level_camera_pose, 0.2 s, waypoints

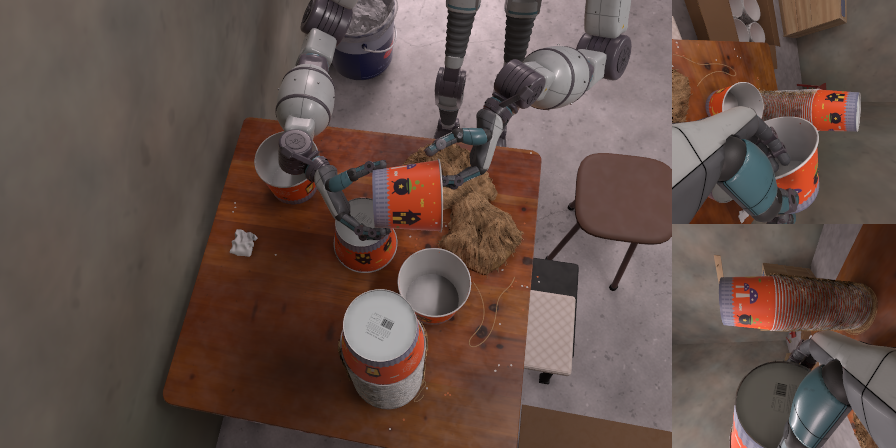R -31 1268 623, 93 -33 -18, 1 49 -87, 119, tips 10 -16 149, 29 129 149, 5 130 149. L 91 1213 675, -95 -10 -30, -14 -69 71, 36, tips 21 -30 153, 30 -86 155, 6 -86 154. Camera 1619, -9 91 41, 99 10 0
R492817406593467482501549413119t500500500i500500500m500500500 L523803419405490470486431571036t500500500i500500500m500500500

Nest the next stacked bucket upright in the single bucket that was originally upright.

Rt500502500i500497501m500499500 L523803419405490470485431571022t500491499i501508498m500508497
